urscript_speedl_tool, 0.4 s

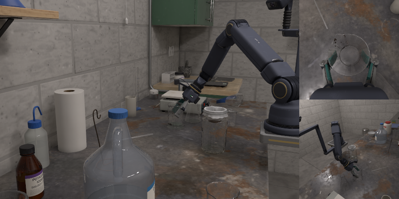R 126 379 1368, -62 79 -6, -10 0 100, 72. Camera 453, 0 22 97, 100 0 0

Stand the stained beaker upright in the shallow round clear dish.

speedl(in_tool([-0.019, -0.001, 0.026, 0.00, 0.00, 0.00]), a=5)
rq_move(89)
